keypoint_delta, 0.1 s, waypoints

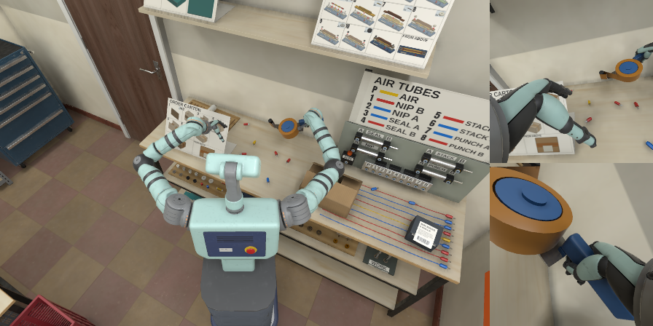R 316 1133 1188, 25 97 8, -16 -4 99, 0, tips 30 56 86, 17 36 89, 4 24 69. L -144 1017 1039, 55 84 -1, -8 4 -100, 81, tips 13 10 103, 18 -86 105, 4 -90 105. Base. Camera 1323, -3 77 64, 100 4 0

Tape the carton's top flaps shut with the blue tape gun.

R515427439539467586521465578t501516484i499489491m499497487 L581509510496503500500501500t500499500i500498499m500500500 B500500500
